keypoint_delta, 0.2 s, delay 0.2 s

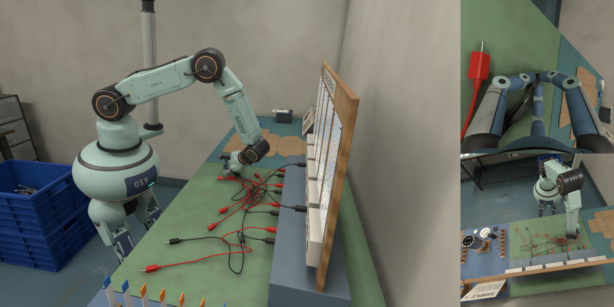R -19 539 1056, -47 63 62, 48 -41 78, 11, tips 0 -12 145, 11 6 146, -13 10 147. Base. Camera 556, 0 40 92, 100 1 0

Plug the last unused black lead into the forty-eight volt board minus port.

R500504501507496509496505492t500508496i488493493m514488491 B500500500
